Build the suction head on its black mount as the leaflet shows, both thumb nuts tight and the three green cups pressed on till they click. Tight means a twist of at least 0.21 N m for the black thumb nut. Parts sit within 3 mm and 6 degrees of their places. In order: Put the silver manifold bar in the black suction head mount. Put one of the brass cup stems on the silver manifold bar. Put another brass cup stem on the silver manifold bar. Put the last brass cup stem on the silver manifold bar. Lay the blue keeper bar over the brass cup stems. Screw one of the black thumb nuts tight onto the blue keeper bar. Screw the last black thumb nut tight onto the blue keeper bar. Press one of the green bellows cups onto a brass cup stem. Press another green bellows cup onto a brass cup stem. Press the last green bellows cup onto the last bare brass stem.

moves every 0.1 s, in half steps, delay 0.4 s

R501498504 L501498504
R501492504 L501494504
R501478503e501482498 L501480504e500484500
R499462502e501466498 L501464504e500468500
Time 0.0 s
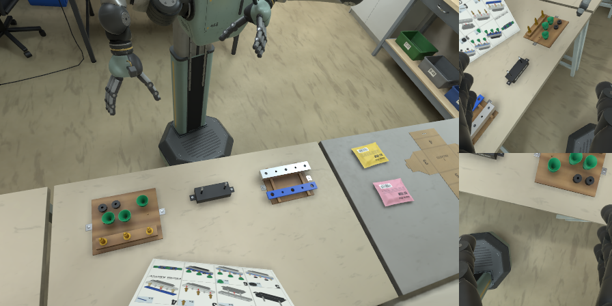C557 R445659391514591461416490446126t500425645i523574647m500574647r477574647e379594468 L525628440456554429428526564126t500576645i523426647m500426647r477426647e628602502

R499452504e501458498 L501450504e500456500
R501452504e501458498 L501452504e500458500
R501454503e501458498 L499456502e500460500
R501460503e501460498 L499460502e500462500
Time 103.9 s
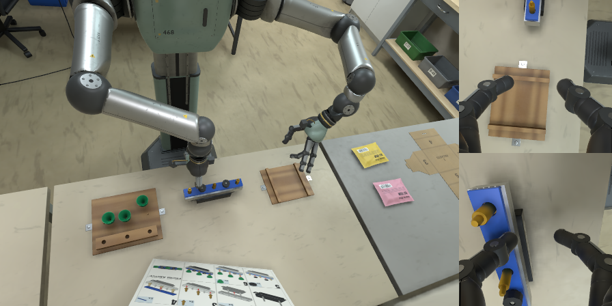C557 R501721361499600501475499597033t500476643i523603629m500527646r477601630e434621362 L579683377450584481472506596046t500532645i523397629m500469647r477398629e619619466

R478500464t500491502
R466498468t500492501
R468500482
hold
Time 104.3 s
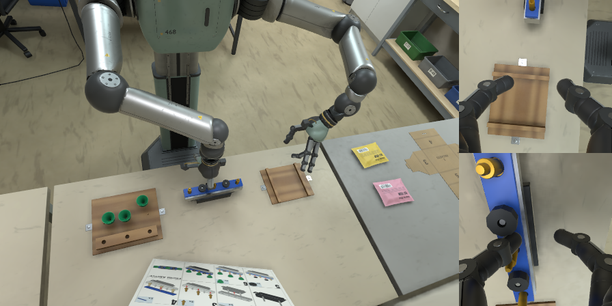C557 R508721357499600501473499596035t500474645i523603629m500527646r477601630e441621363 L581684377450584481472505596046t500532645i523397629m500469647r477398629e619619466

hold
Rt500503499
Rt500504499
Rt500505499
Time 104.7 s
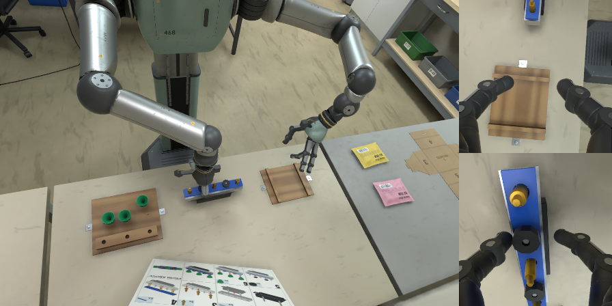C557 R503722352499600501473499596044t500466646i523603629m500527646r477601630e437620362 L580683377450584481472505596046t500532645i523397629m500469647r477398629e619619466

Rt500505499
R499498502t500505499
Rt500505499
Rt500505499
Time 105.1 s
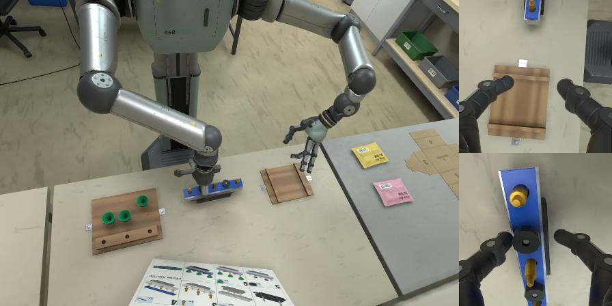C557 R504722352499600501473499596042t500467645i523603629m500527646r477601630e437620363 L580684377450584481472505596046t500532645i523397629m500469647r477398629e619619466

hold
Rt500505499
R490496505t500506499
R472496508
R464498516
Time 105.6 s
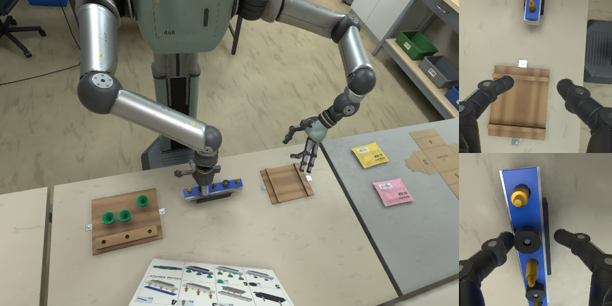C557 R504722352499600501474499596041t500469645i523603629m500527646r477601630e437620363 L580684377450584481472505596046t500532645i523397629m500469647r477398629e619619466

R466500529
R482500538t500507499
R502498540
R521498534t500506499
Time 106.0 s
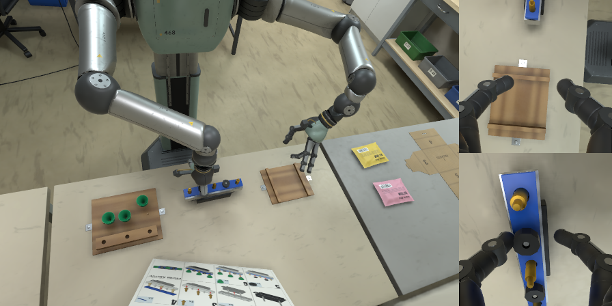C557 R501721352499600500473499596041t500469645i523603629m500527646r477601630e433620362 L580684377450584481472505596046t500532645i523397629m500469647r477398629e619619466

R538500527
R545500510t500499500
R540500492t500496501
R527500475t500494502
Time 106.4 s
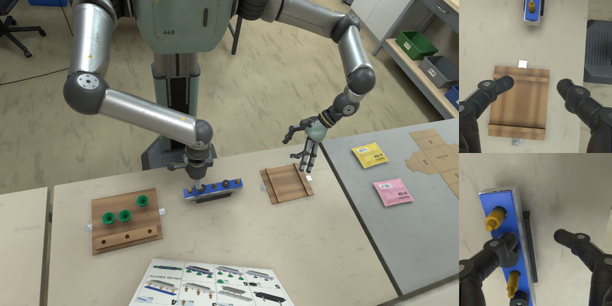C557 R498721359499600500474499597036t500474644i523603629m500527646r477601630e432621362 L580683377450584481472505596046t500532645i523397629m500469647r477398629e619619466

R509500465t500492502
R490500465t500493502
R472498470t500492501
R457498478t500493501
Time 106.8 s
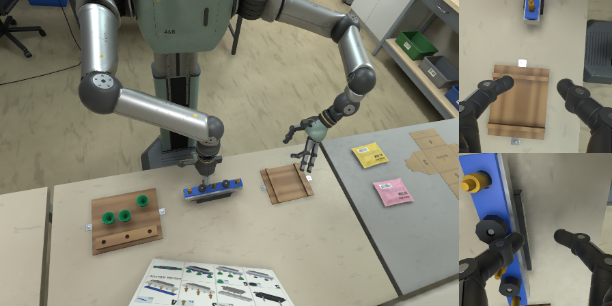C557 R507722360499600501473499596032t500477643i523603629m500527646r477601630e440621363 L581684378450584480472505596046t500532645i523397629m500469647r477398629e619619466

R448500492
R455500511e466494494
R466500527t500502500
R485498533t500503499
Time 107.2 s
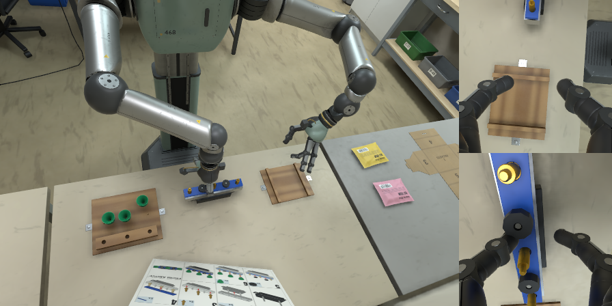C557 R506721353499600501473499596041t500469645i523603629m500527646r477601630e437621363 L580684377450584480472505596046t500532645i523397629m500469647r477398629e619619466

R503498537t500504499
R523498534t500505499
R538500527t500505499
R553498519t500506499
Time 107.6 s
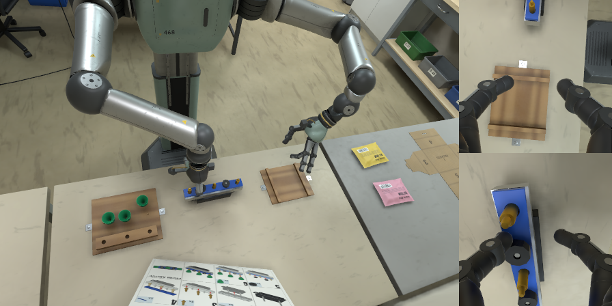C557 R498722355499600500474499596044t500465646i523603629m500527646r477601630e431620361 L580684377450584481472505596046t500532645i523397629m500469647r477398629e619618466

R565498506t500506499
R558498481t500498501
R530504459t500493503
R500502452t500491503
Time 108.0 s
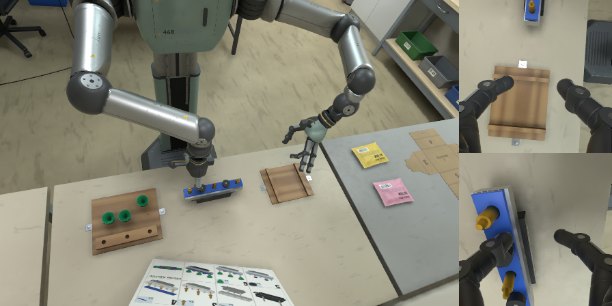C557 R498722360497600500477500597040t500470644i523603629m500527646r477601630e435621362 L579683377450585481472505596046t500532645i523397629m500469647r477398629e618618466

R472498456
R467496471499476497500t500498500m500499500
R481498488499434497500
R497498501500404500500
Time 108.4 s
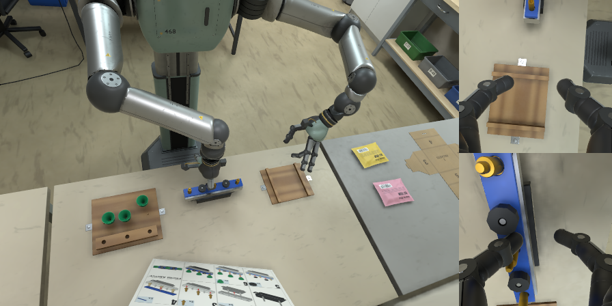C557 R510722356498600501474499596035t500475644i523603629m500527646r477601630e442621364 L582684378450584480471505596046t500532645i523397629m500469647r477398629e619619466

R503498503500396500500e520466504
R502498501500396500500t500503500m500498500
R497498501501394498500t500505500m500496500
R495498503501420498500
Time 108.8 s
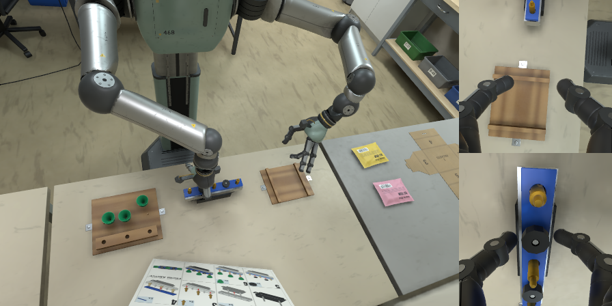C557 R504722350500600501444499583038t500471645i523603629m500527646r477601630e440617363 L579683377450584481472505596046t500532645i523397629m500469647r477398629e619618466

R494498500499462497500t500505500m500496500
Rt500504500m500496500
R497498501500500500500t500501500
Rt500503499i500499501m500497499r500501499
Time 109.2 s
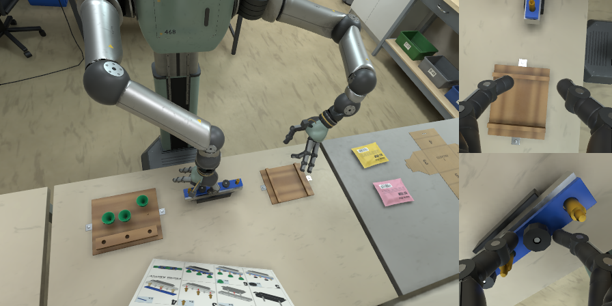C557 R505722350499600501402499520032t500474645i523603629m500524646r477601630e443611363 L580684377450584481472505596046t500532645i523397629m500469647r477398629e619618466

Rt500507498i500494505m500491497r500498502
R497498501500526500500t500513495m500481493r500496504
R497498501500570500500t500518493i500494505m500474489r500493505
R497498501500600500500t500515494i500494505m500478491r500492506
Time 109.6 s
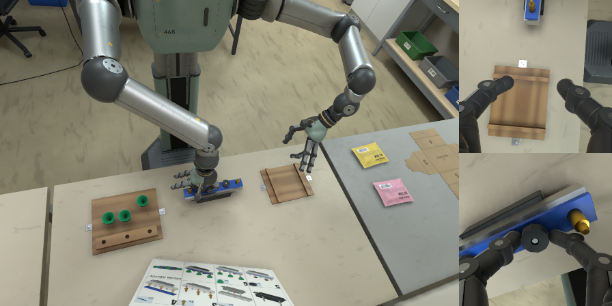C557 R505722350499600500401499511027t500476645i523603629m500521646r477601630e443610363 L580684377450584481472505596046t500532645i523397629m500469647r477398629e619618466

R497496501500610500500t500516494i500494505m500478491r500494505
R497496501499608502500t500517494i500493505m500475490r500493504
R497498501499610502500t500519493i500493504m500472488r500493504
R497496501498610499500t500521492i500496503m500470486r500494504
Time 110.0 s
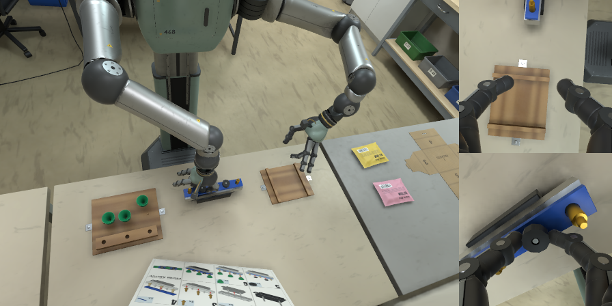C557 R505722350499600501410499544023t500478644i523597634m500519646r477596635e441615363 L580684377450584481472505596046t500532645i523397629m500469647r477398629e619618466

R497496501498612499500t500521491i500495503m500469484r500493504e497522501
R497498501500608500500t500511496i500498501m500483494r500498501e506506502
R497496501500610500500t500499500i500501499m500499500r500502498e508500500
R497496501500562500500m500501500
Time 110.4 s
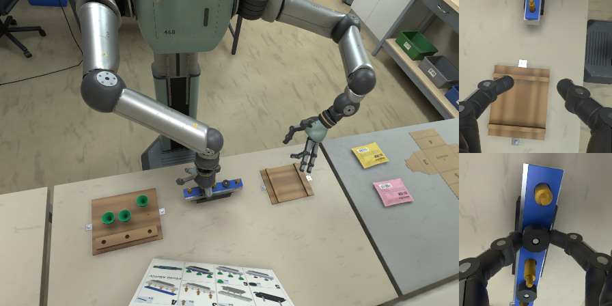C557 R505722350499600501473499596023t500479644i523588640m500520646r477587640e438622363 L580684377450584481472505596046t500532645i523397629m500469647r477398629e619618466

R497498501500472500500t500499500
R497498501500412500500m500500499
R497498503500392500500t500499500e516468501
R497498503500390500500t500496500m500503500
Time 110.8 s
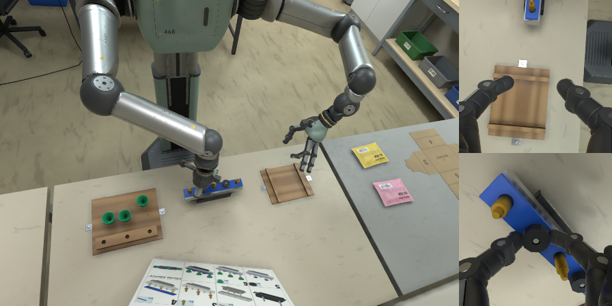C557 R505722350499600500548500588026t500478645i523587641m500521646r477585641e438622363 L580684377450584481472505596046t500532645i523397629m500469647r477398629e619618466

R499498502501388498500
R497498503501390498500m500503500
R497498503501388498500i500505497r500505497
R497498501501390498500t500504500i500514489m500497500r500515489
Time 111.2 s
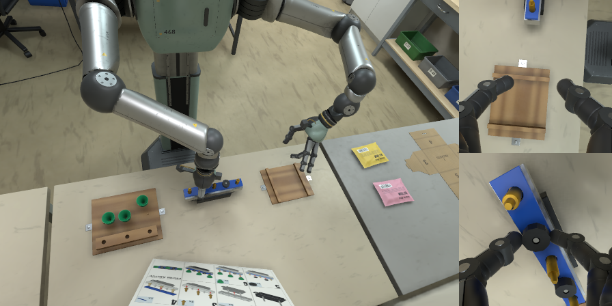C557 R505722350499600500488499599028t500477645i523589640m500522646r477588640e440616363 L580684377450584481472505596046t500532645i523397629m500469647r477398629e619618466

R497498501501390498500
R497498503500424500500i500508493
R497498503498482499500t500504500m500496500
R497498501498524499500t500499500
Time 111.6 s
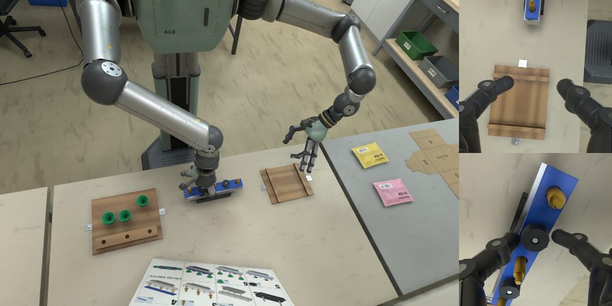C557 R505722350499600501418499557034t500474645i523592638m500525646r477590638e443610363 L580684377450584481472505596046t500532645i523397629m500469647r477398629e619618466

R496498501500536500500t500499500m500496500
R497498501500538500500t500505498i500502498m500493498r500500501
R497500501500538500500t500517494i500499500m500478491r500497503
R499500502500538500500t500527488i500496503m500464481r500494505
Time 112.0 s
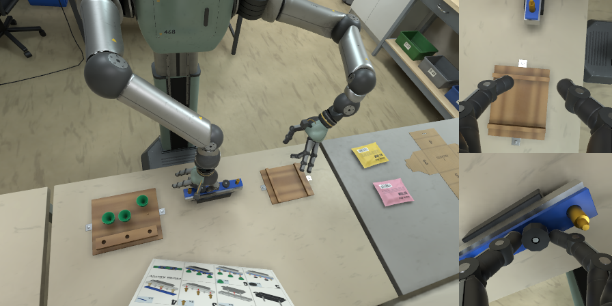C557 R505722350499600500402499522026t500478645i523600632m500521646r477602629e444608364 L580684377450584481472505596046t500532645i523397629m500469647r477398629e619618466

R497498501500536500500t500529486i500495504m500461477r500494505
R497498501500536500500i500495504m500461477r500494505
R497498503500538500500i500497502r500494505
R497496503500534500500t500527487i500498502r500493505
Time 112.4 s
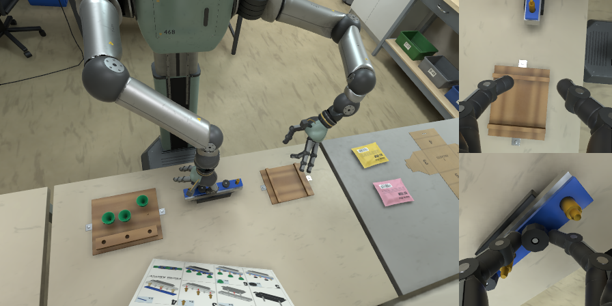C557 R505722350499600500413499549024t500478644i523598633m500520646r477601630e443611363 L580684377450584481472505596046t500532645i523397629m500469647r477398629e619618466

R497498503500522500500i500498501r500493505
R497498503500514500500i500498501r500494504
R499496504500514500500r500494504
R499498504498514499500
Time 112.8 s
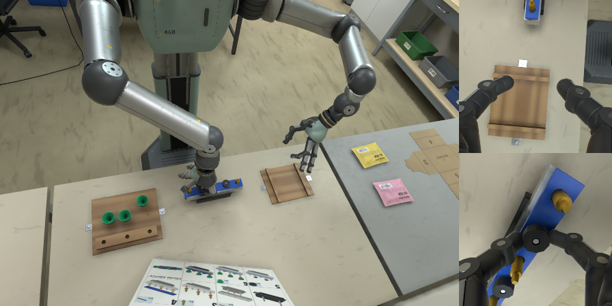C557 R505722350499600500429499570022t500479644i523591639m500520646r477594636e442613363 L580684377450584481472505596046t500532645i523397629m500469647r477398629e619618466

R497498503499514497500
R497496503501514498500
R497498501500514500500
R497498501500514500500
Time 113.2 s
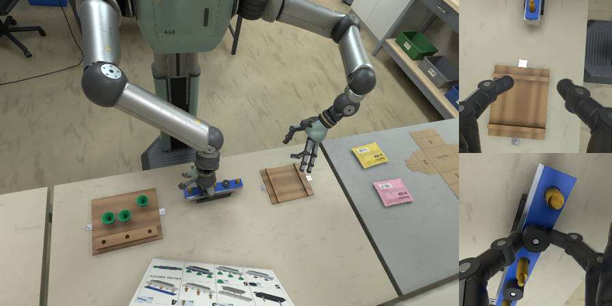C557 R505722350499600500437499578023t500479644i523585643m500520646r477587641e441614363 L580684377450584481472505596046t500532645i523397629m500469647r477398629e619618466

R496496501500514500500
R494496500500514500500
R494498500500514500500
R494498500500518500500
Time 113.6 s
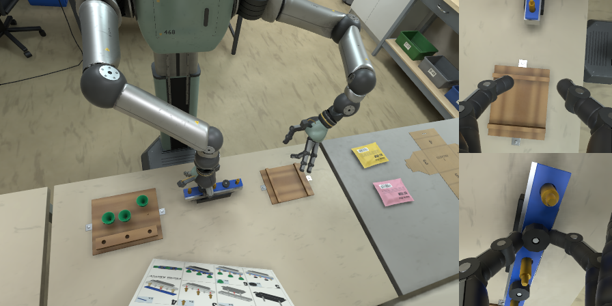C557 R505722350499600500445499583022t500479644i523584643m500519646r477585643e441615363 L580684377450584481472505596046t500532645i523397629m500469647r477398629e619618466

R496496501498528499500
R496496501498530499500
R497498501500522500500
R497498501500516500500
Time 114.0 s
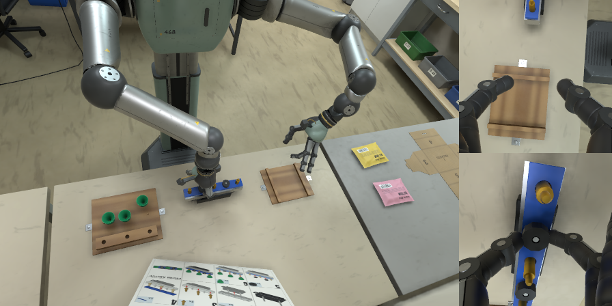C557 R505722350499600501453499588022t500479644i523584643m500519645r477585643e440616363 L580684377450584481472505596046t500532645i523397629m500469647r477398629e619618466

R497496501500514500500
R497496501500514500500
R497498501500514500500
R497498503500514500500
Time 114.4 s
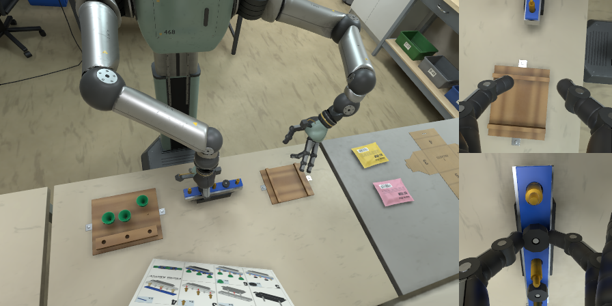C557 R505722350499600501470499595021t500480644i523584643m500519645r477585643e440618363 L580684377450584481472505596046t500532645i523397629m500469647r477398629e619618466

R497496503498514499500
R497498501500514500500
R497498501500514500500
R497496503500514500500
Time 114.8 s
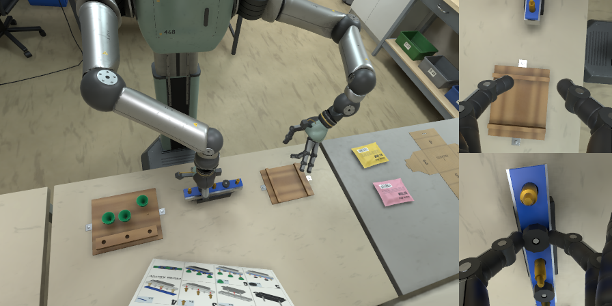C557 R505722350499600501479499598021t500480644i523584643m500519645r477585643e439618363 L580684377450584481472505596046t500532645i523397629m500469647r477398629e619618466

R497498501500500500500
R497498501500494500500
hold
hold
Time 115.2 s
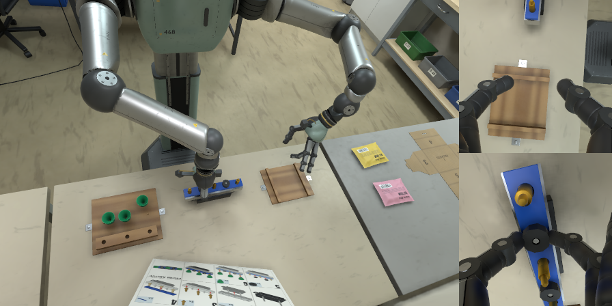C557 R505722350499600500487499599021t500480644i523584643m500519645r477585643e439619363 L580684377450584481472505596046t500532645i523397629m500469647r477398629e619618466

hold
Rt500522490m500466482
R497496501t500510497i500502499m500484495
Rt500499500i500501500m500500501
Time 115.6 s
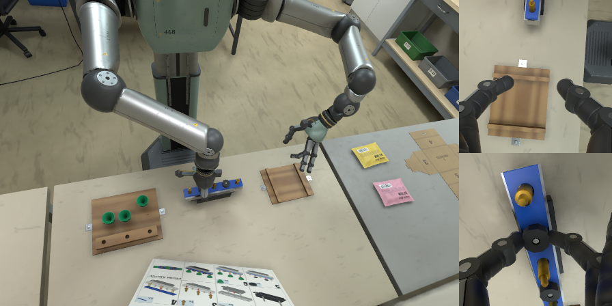C557 R505722350499600501485499599021t500480644i523584643m500519645r477585643e440619363 L580684377450584481472505596046t500532645i523397629m500469647r477398629e619618466

Rm500501500
hold
R497496501t500500499i500499500m500500499
R497482503t500498500i500503498m500501500r500503498
R497462503500502500500i500502499
R493446502500510500500t500494500i500506497m500504499r500505497e494458498
R485440500500522500500t500491501i500510493m500508500r500509493e493438496
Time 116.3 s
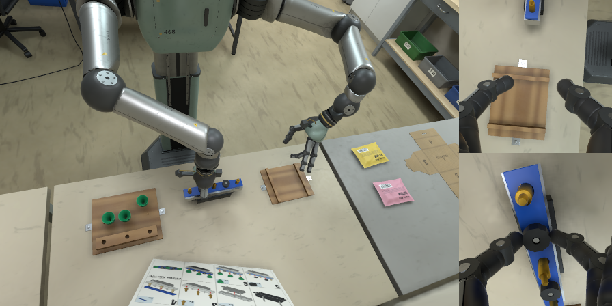C557 R505722350499600501486499599026t500478644i523584643m500522646r477585643e439619363 L580684377450584481472505596046t500532645i523397629m500469647r477398629e619618466

R479458500500542500500t500488501i500507495m500511501r500509493e488454498
R477480499500560500500i500511491m500509501r500509493e481486494
R475496499500566500500r500509492e482498497
R475496494501566498500i500508493m500503500e482492498
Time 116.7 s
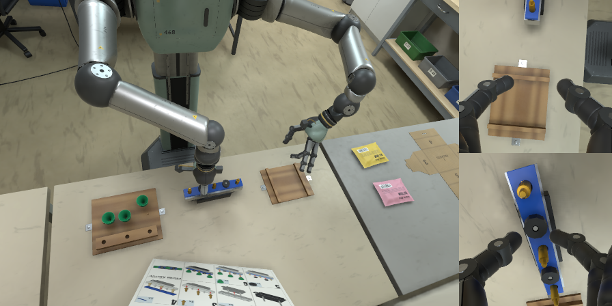C557 R504712350499600500494500600034t500474644i523589640m500525646r477591639e437610362 L580684377450584481472505596046t500532645i523397629m500469647r477398629e619618466

R474496496501566498500t500498500i500505496r500507494
R471496497500568500500r500505495
R471496499500568500500e480500498
R471496497500568500500i500504497e484492499
